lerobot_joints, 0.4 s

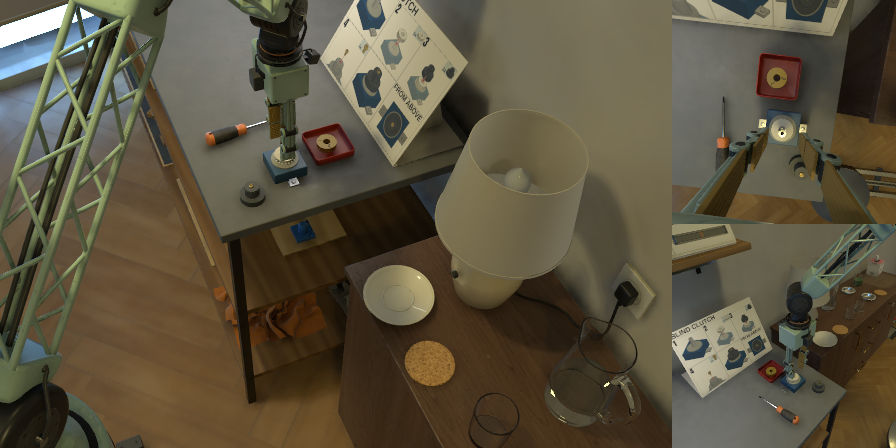R joints -43 44 95 0 41 -137, 640 560 100, 0 0 -100, 0 -100 0, 60. Torso joints 147. Camera 251 -539 1266, 27 56 -78, 92 -39 4
{"j1.pos": -42.6, "j2.pos": 43.8, "j3.pos": 94.9, "j4.pos": 0.1, "j5.pos": 41.1, "j6.pos": -137.2, "grip.pos": 34, "t1.pos": 146.5}

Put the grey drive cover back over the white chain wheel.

{"j1.pos": -43.9, "j2.pos": 39.3, "j3.pos": 106.6, "j4.pos": 0.1, "j5.pos": 34.2, "j6.pos": -135.9, "grip.pos": 31, "t1.pos": 146.5}
